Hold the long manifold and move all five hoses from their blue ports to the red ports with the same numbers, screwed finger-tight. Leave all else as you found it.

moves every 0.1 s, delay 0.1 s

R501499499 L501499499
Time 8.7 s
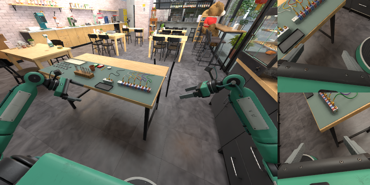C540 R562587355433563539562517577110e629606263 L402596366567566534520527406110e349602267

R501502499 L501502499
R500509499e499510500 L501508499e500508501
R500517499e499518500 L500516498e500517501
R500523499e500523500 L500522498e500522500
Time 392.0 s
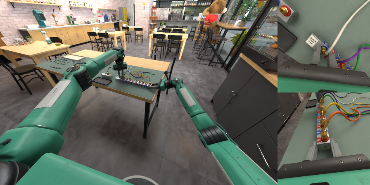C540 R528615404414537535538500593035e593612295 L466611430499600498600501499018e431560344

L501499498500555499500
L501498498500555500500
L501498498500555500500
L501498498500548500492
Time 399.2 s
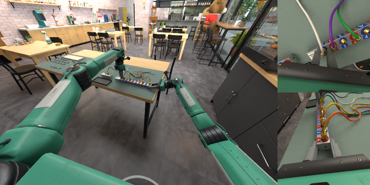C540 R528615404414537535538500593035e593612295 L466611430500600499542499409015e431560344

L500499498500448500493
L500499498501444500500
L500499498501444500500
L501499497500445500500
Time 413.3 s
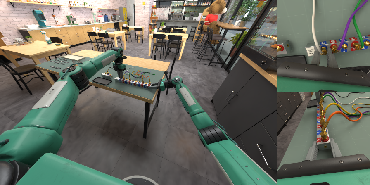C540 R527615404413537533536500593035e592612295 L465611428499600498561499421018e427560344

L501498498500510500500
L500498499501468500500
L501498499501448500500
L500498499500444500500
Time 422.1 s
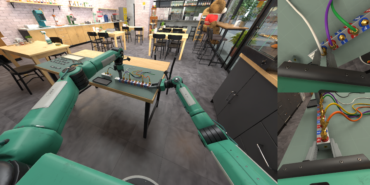C540 R527615404413537533536500593035e592611295 L465611428500600498542498409015e427560343

L501497498500477500500
L501496498500478500500
L501496498500471500500
L501496498500462501500
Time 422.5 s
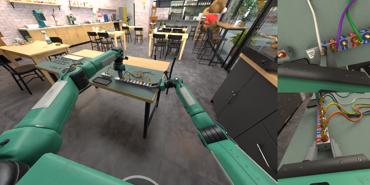C540 R527615404413537533535500594035e592611295 L465611428500600498573499432015e427561343

L500496498500457501500
L500496498501456500500
L500496498501456501500
L500496498500456501500
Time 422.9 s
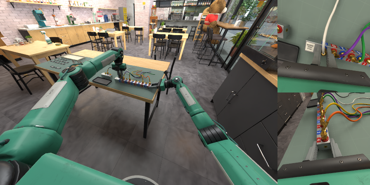C540 R527615404413537533535500594035e592611295 L465611428500600498600500491015e427561343

L501496498500456501500
L501496497500459501500
L500496497500475500500
L500496498500491500500
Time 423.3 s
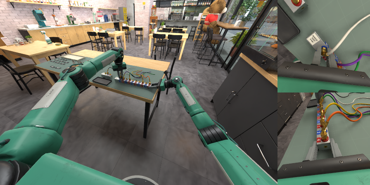C540 R527615404413537533535500594035e592611295 L465611428500600498590501544015e427561343

hold
hold
hold
hold
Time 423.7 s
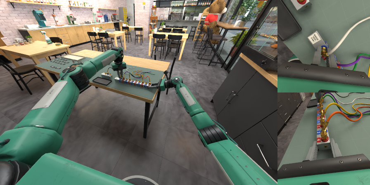C540 R527615404413537533535500594035e592611295 L465611428500600498589501545015e427561343

L501499498500524500500
L501499498500547500500
L501498498500555500500
L500496497500551499500
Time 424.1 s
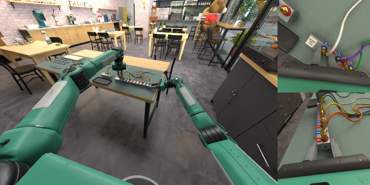C540 R527615404413537533535500594035e592611295 L465611428499600498600501491015e428560344

L500488495500532499500
L501480492
L513476486501502500500
L527478481
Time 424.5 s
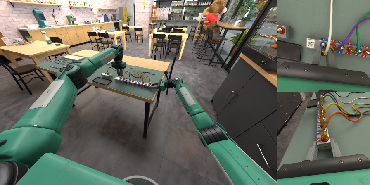C540 R527615404413537533535500594035e592611295 L467604425500600498593500464015e424558343

L540487478
L548495479
L550499480
L548499480
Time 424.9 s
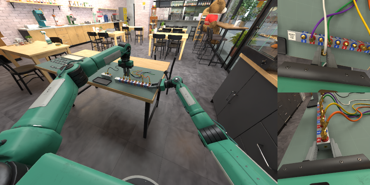C540 R527615404413537533535500594035e592611296 L486601417499600499593500464015e429557344

L540503484
L530508490
L518514496
L507515501
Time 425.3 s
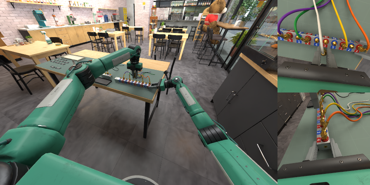C540 R527615404413537533535500594035e592611296 L499605413499600498593500464015e436559345

L502509501
hold
hold
hold
hold
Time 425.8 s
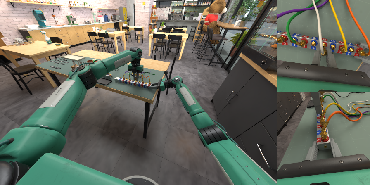C540 R527615404413537533535500594035e592611295 L500607413500600498593500464015e437560345

hold
L499498499
hold
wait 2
L501501502
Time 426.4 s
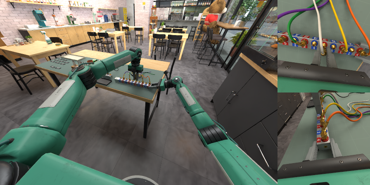C540 R527615404413537533535500594035e592611295 L499607413500600498593500464015e437560345

L502504504
L502506503
L501506501
L501504499
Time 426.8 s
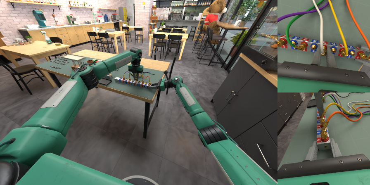C540 R527615404413537533535500594035e592611295 L500610415500600498593500464015e439561345

L500503498501504500500
L500501498501523500500
L500499499500544499500
L500499499500554500500
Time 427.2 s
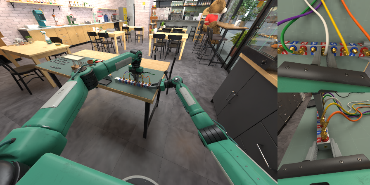C540 R527615404413537533535500594035e592611295 L500611415500600499575499434015e439562345

L500499499500551500500
L500499499500532500500
hold
hold
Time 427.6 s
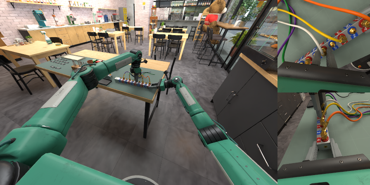C540 R527615404413537533535500594035e592611296 L500611415500600499535499407015e439561345

L500499499500500500500
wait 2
L500498499500500500510
L499498499500500500503
hold
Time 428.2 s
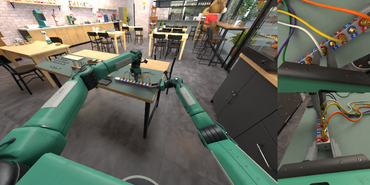C540 R527615404413537533535500594035e592611296 L500611415500600499535499406018e439561345

L500498498500496500500
L501498498500476500500
L501498498500455500500
L501499498500446500500
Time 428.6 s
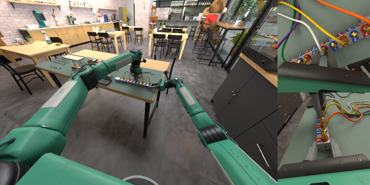C540 R527615404413537533535500594035e592611295 L500611415500600498565499424018e439561345

L500499498500445500500
L500499498500445501500
L500498499500444501500
L500498499500444500500
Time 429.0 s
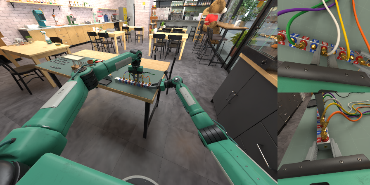C540 R527615404413537533535500594035e592611295 L500611415500600498600500497018e439562345

L500499498500452500492
L500499498500491500500
L500499498500533500500
L500499498501552500500
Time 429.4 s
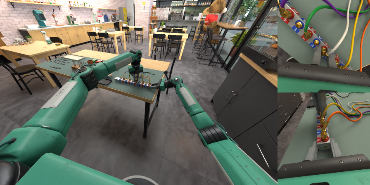C540 R527615404413537533535500594035e592611295 L500611415500600498599500513015e439562345

L500499498501555500493
L500499498500556500500
L500499498500557500500
L500499498500556500500
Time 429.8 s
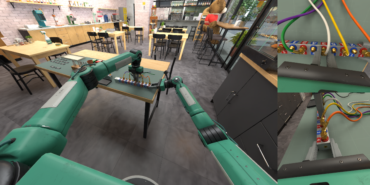C540 R527615404413537533535500594035e592611295 L500611415500600499576499435015e438561345

L500499498500548500510
L500499498500509500503
L500499499500468500500
L500499499500448500500
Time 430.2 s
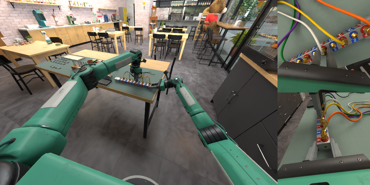C540 R527615404413537533535500594035e592611295 L500611415500600499564499423015e439561345

L500499498500444500500
L500499498500444500500
L500498499500444501500
L500498499500445501500
